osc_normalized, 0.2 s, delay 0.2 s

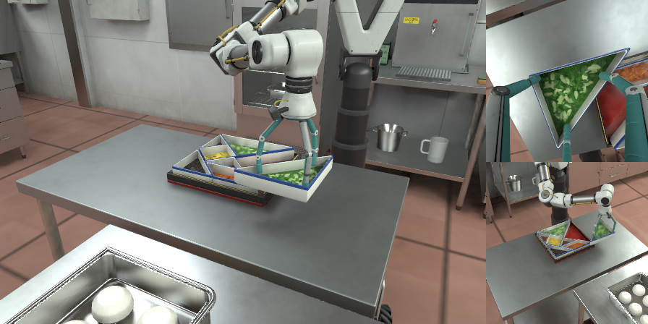R 572 -251 111, 0 0 -100, -94 -35 0, 144, tips 0 -70 202, 71 41 200, -72 42 200. Base. Camera 1389 -301 531, -90 -8 -44, -8 100 -1

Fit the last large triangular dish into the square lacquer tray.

[-0.078, -0.031, 0.001, 0.002, 0.005, -0.303, -1.00, 0.000, 0.000, 0.000, 0.000, 0.000, 0.000, 0.000, 0.000, 0.000, 0.000, 0.000, 0.000]
